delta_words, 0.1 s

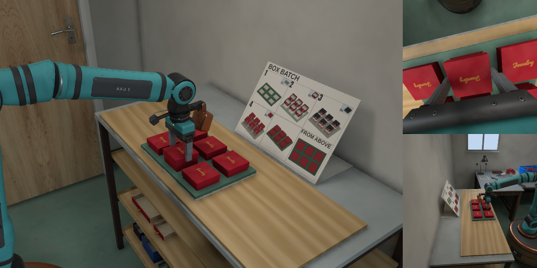R -70 704 1101, 0 100 0, -57 0 82, 88. Camera 780, 0 50 86, 100 0 0

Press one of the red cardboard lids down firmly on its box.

R up 22 close 1
